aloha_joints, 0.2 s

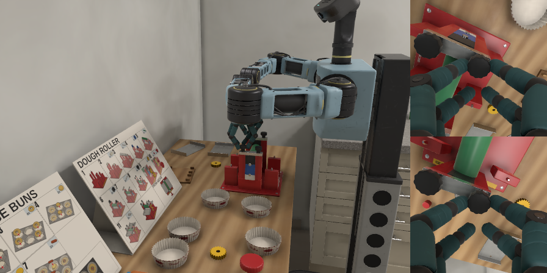R joints 97 40 -95 122 94 -86 57, 374 -97 182, 0 0 -100, 91 41 0, 20, tips 18 -18 131, 19 19 131, -19 11 129, -19 -12 129. L joints 92 36 -90 120 91 -90 -71, 372 75 181, 0 1 -100, 91 41 0, 20, tips 18 18 131, 19 -18 131, -19 -12 129, -19 11 129. Torso joints 706. Base. Camera 159 1257 612, 27 -91 -32, -96 -28 -2
[1.603, 0.626, -1.576, 2.095, 1.596, -1.576, -1.246, 0.18, 0.018, 0.018, 0.131, 0.019, -0.018, 0.131, -0.019, -0.012, 0.129, -0.019, 0.011, 0.129, 1.694, 0.707, -1.665, 2.130, 1.638, -1.508, 0.992, 0.18, 0.018, -0.018, 0.131, 0.019, 0.019, 0.131, -0.019, 0.011, 0.129, -0.019, -0.012, 0.129, 0.706, 0.000, 0.000, 0.000]

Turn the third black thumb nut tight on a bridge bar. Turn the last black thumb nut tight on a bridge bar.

[1.605, 0.634, -1.572, 2.138, 1.604, -1.572, -1.874, 0.05, 0.018, 0.013, 0.130, 0.019, -0.010, 0.129, -0.019, -0.011, 0.129, -0.019, 0.011, 0.129, 1.710, 0.718, -1.674, 2.174, 1.647, -1.502, 1.687, 0.05, 0.018, -0.015, 0.130, 0.019, 0.014, 0.129, -0.019, 0.014, 0.130, -0.019, -0.015, 0.130, 0.706, 0.000, 0.000, 0.000]
